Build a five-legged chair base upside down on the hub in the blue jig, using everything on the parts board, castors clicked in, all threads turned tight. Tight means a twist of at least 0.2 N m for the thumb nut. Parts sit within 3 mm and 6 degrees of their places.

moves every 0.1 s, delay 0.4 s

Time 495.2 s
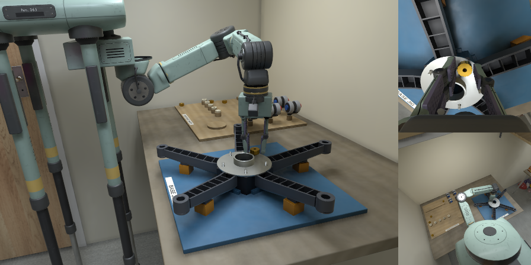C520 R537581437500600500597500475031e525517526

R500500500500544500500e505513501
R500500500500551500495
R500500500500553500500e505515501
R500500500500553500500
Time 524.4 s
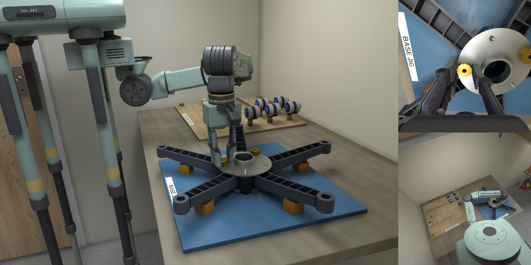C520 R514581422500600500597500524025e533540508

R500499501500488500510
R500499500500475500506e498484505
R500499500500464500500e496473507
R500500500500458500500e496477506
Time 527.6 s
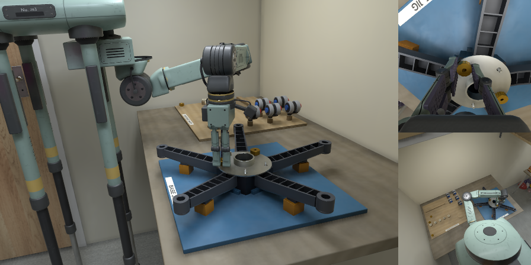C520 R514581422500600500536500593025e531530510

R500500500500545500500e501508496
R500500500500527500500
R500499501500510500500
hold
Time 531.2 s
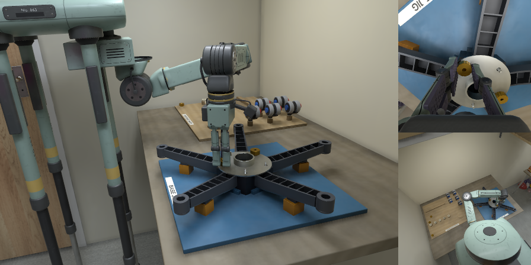C520 R514581422500600500536500593025e531530510

R500500500500546500500
R500500500500529500500
hold
R500500501500502500500
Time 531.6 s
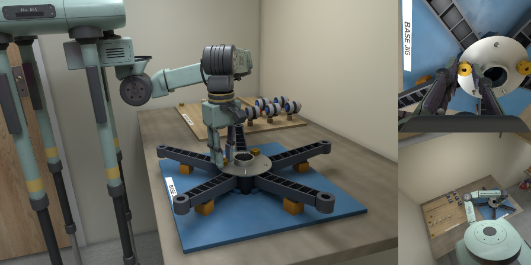C520 R514581422500600500590500544025e532536509

hold
hold
R500500500500488500510e499494501
R500500500500475500506
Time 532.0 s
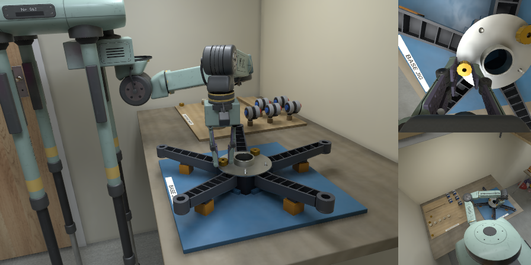C520 R514581422500600500600500501025e533539508

R500500501500464500500
R500500500500457501500e498489501
R500500500500454501500
R500500500500454500500
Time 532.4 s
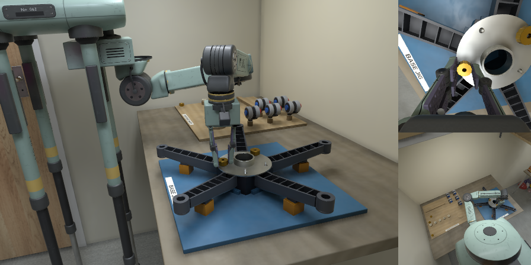C520 R514581422500600499600500507026e533538509

R500500500500455500500e498489503
R500500500500454500500
R500500500500453500500e497487503
R500500500500455500500
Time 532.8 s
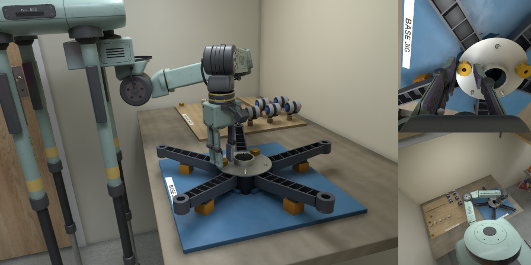C520 R514581422500600499577501563031e532534510

R500500500500454500500e496486501
R500500500500455500500
R500499500500453500500e496486502
R500500500500458500500
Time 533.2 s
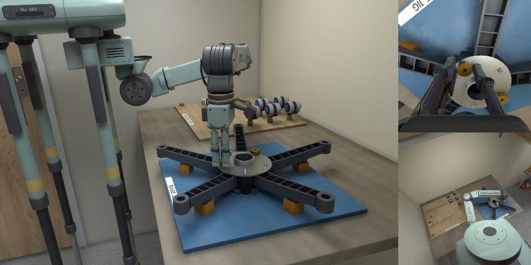C520 R514581422500600499519501598031e531529511

R500500500500473500500e497490501
hold
hold
hold
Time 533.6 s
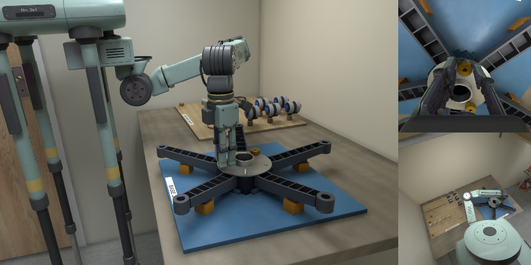C520 R514581422501600500451501587031e529523511

R500500500500504500490
R500500500500511500500
R500500500500526500500
R500500500500541500500e504513500
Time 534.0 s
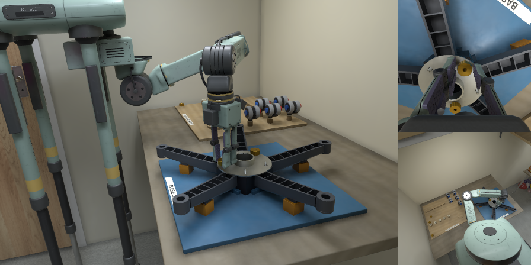C520 R514581422501600500431501573031e529521511

R500500500500547500500
R500500500500549500500e504514499
R500500500500550500500
R500500500500550500500e503512498
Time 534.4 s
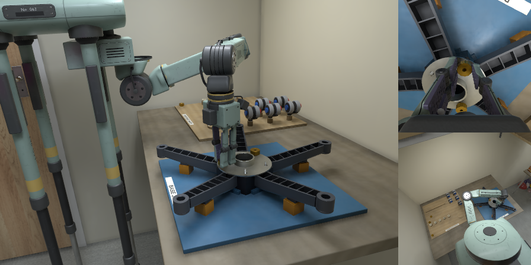C520 R513581422500600500448500585026e529523511

R500500500500548500500
R500500500500548500500e502511498
R500500500500549500500
R500500500500549500500e502511498
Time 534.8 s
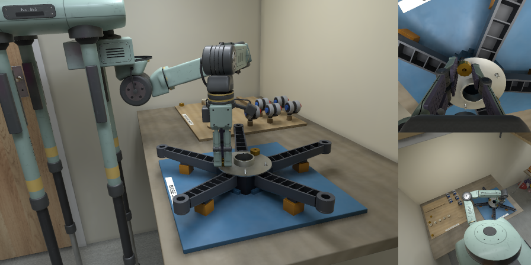C520 R513581422500600500519500598025e531530510

R500500500500549500500
R500500500500547500500e501508497
R500500500500529500500
hold
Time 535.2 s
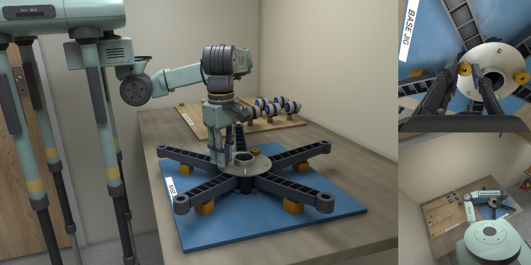C520 R514581422500600499581500559025e532535509

hold
hold
R500500501500489500510
R500500500500476500506
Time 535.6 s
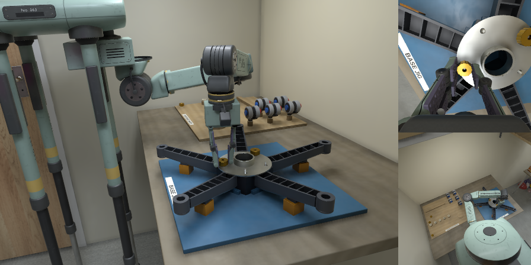C520 R513581422500600499600500502025e533538509

R500500500500465500500e499492502
R500500500500457500500
R500500500500454500500e498488502
R500500500500454500500
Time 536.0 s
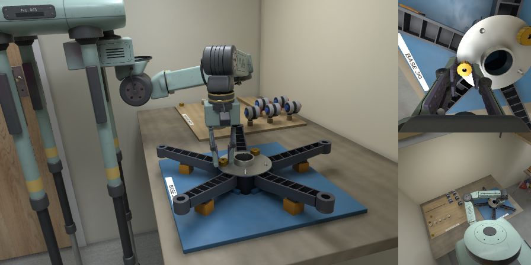C520 R513581422500600499600500508026e533538509

R500499500500455501500e497487502
R500500500500454501500
R500500500500454500500
R500500500500453500500e497487502
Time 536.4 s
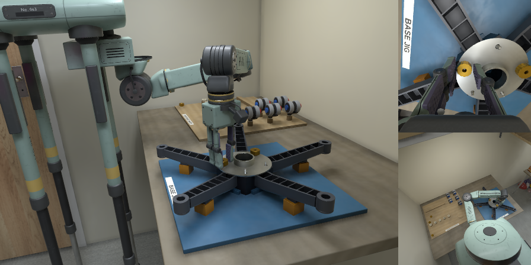C520 R514581422500600500577500563031e532534510

R500500500500454500500
R500499500500455500500e496486502
R500500500500454500500
R500500500500458500500e496487501
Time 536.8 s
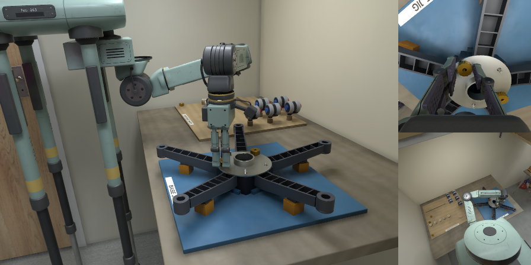C520 R513581422500600500519500598031e531530510

R500500500500474500500
hold
R500500500500499500500
hold
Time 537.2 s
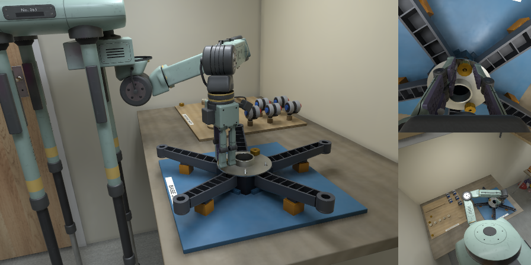C520 R514581422500600500450500587031e529523511

R500500500500501500490
R500500500500504500500
R500500500500510500500
R500500500500526500500
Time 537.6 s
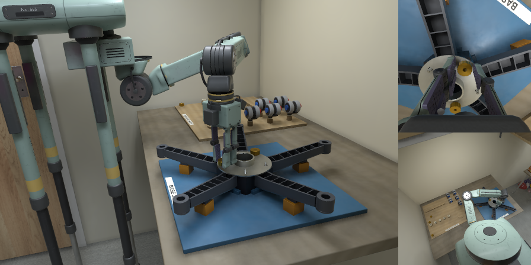C520 R514581422500600500431500573031e529521511

R500500500500542500500e504513499
R500500500500547500500
R500500500500548500500e503511499
R500500500500550500500
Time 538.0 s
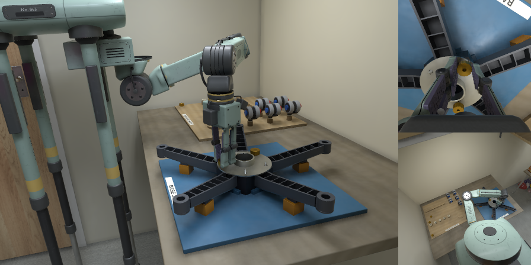C520 R513581422500600500442500581025e529522511

R500500500500549500500e503513498
R500500500500549500500
R500500500500549500500e503513499
R500500500500550501500
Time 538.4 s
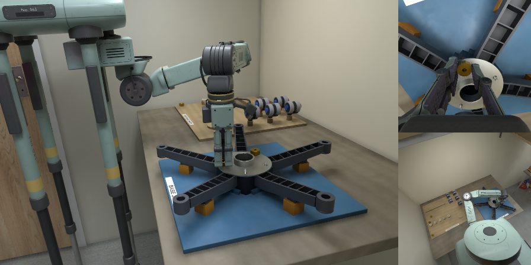C520 R514581422500600500509500600025e531528511

R500500500500549501500e502511498
R500500500500549500500
R500500500500545500500e501508498
R500500500500528500500
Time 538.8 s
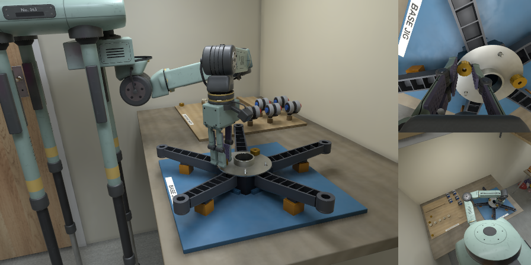C520 R514581422500600500575500567025e532534510

R500499501500510500500
hold
hold
R500499500500489500510
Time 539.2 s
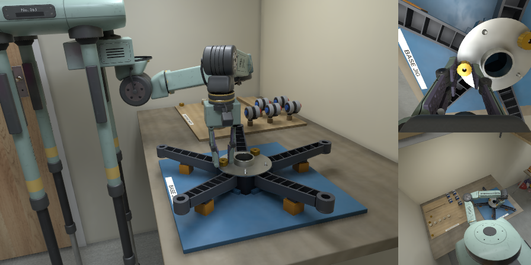C520 R514581422500600500600500504025e533538508

R500499500500476500506
R500500500500464500500e499492502
R500500500500457500500
R500500500500455500500e498488503
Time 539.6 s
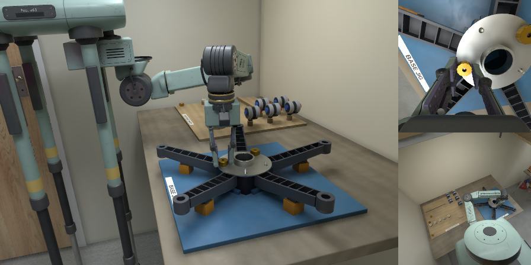C520 R514581422500600500600500503025e533539508

R500500500500454500500
R500500500500454500500e498489503
R500500500500454500500
R500500501500453500500e497487503
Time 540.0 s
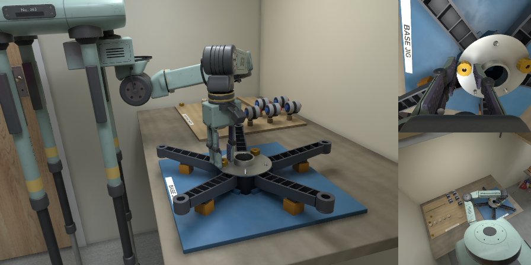C520 R514581422500600499583500556031e532536509

R500500500500454500500
R500500500500455500500e497487502
R500500500500454500500
R500500500500454500500e496486502
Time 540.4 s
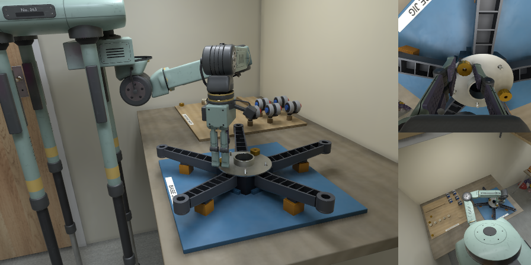C520 R513581422500600500527500596031e531531510

R500500500499457500500
R500499500500474500500
R500500500500491500500
hold
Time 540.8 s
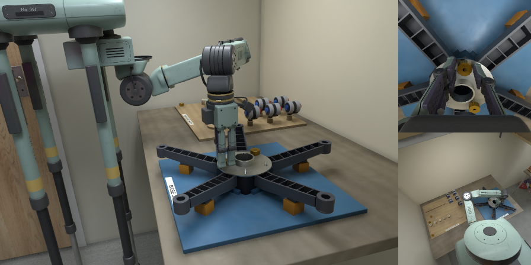C520 R513581422501600500458500591031e530525511

hold
R500500500500504501490
R500500500500511500500e500501500
R500500500500526500500
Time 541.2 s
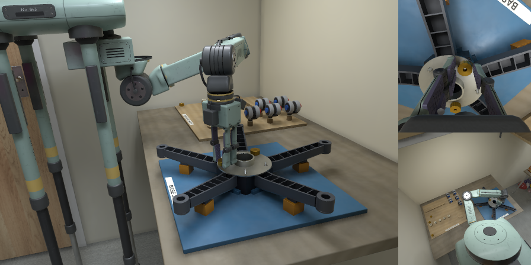C520 R514581422501600500431501573031e529522511

R500499500500541500500e503510498
R500499499500548500500
R500499500500550500500e504514498
R500499500500550500496
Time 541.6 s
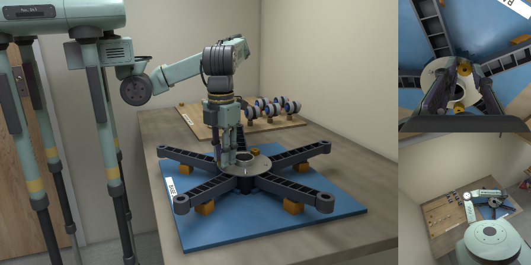C520 R513581422501600500441500581026e529523511

R500499500500548500500e503512499
R500499500500548500500
R500499500500550500500e502510498
R500499500500550501500
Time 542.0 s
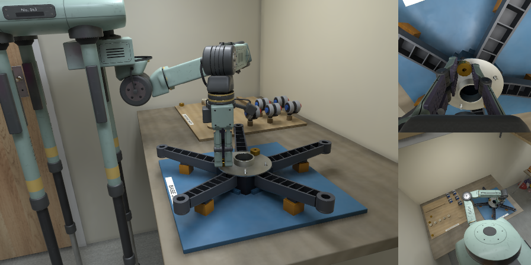C520 R514581422500600500510500600025e531528510

R500499500500550501500e502511498
R500499500500549500500
R500499500500546500500e501508497
R500499500500528500500
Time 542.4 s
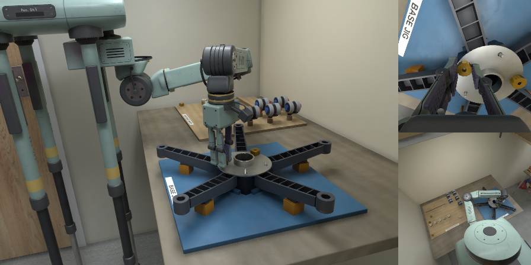C520 R514581422500600500575500566025e532534510

R500499501500509500500
hold
hold
R500499500500488500510
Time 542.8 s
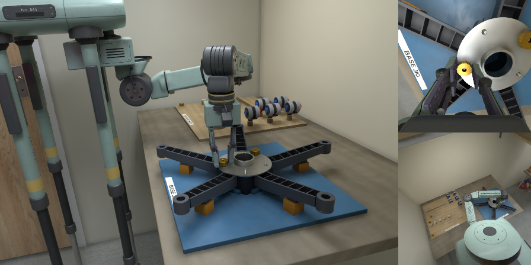C520 R514581422500600500600500504025e533538508

R500499500500475500506
R500499500500465500500e499491503
R500500500500458500500
R500501501500455500500e498489503
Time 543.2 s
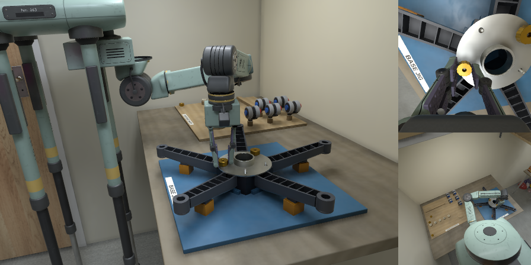C520 R514581422500600500600500503025e533539508

R500500500500454500500
R500500500500454500500e498489503
R499500500500455500500
R500500500500453500500e497487502
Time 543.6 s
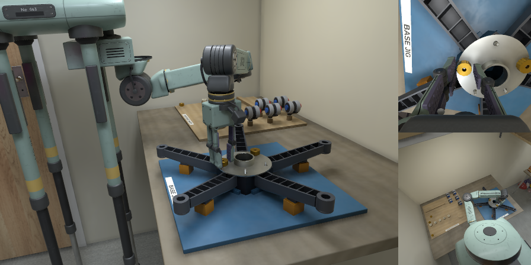C520 R514581422500600500583500556031e532536509

R500500500499453500500
R500500501500454500500e497488503
R500500500500454500500
R500499500500454500500e496486501
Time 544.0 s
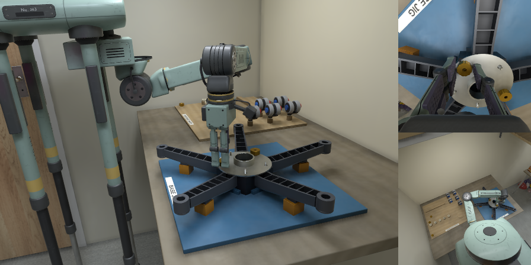C520 R513581422500600500527500596031e531531510

R500500500500458500500
R500500500500474500500
hold
hold
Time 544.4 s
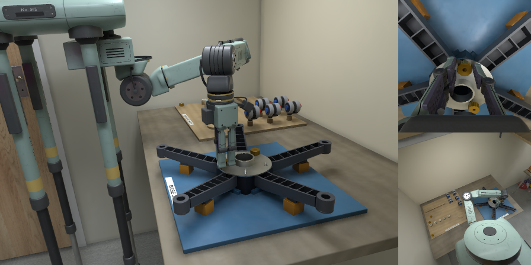C520 R513581422501600500458500591031e530526511

hold
R500500500500504500490e499498501
R500500500500511500500e500500501
R500500500500526500500
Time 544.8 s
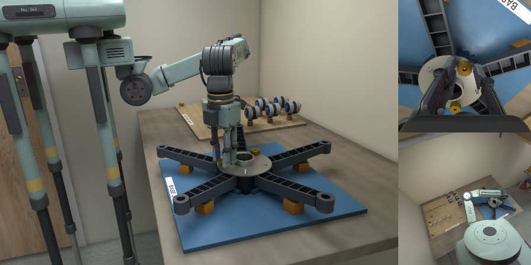C520 R513581422501600500431500573031e529522511

R500500500500541500500e504513499
R500500499500548500500
R500500500500548500500e504514499
R500500500500549500495
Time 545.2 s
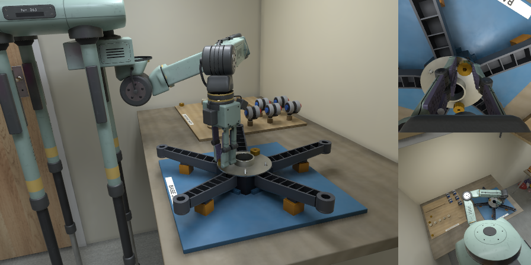C520 R513581422501600500441500581026e529522511

R500500500500549500500e503512498
R500500500500550501500
R500500500500549501500e502511498
R500500500500549500500
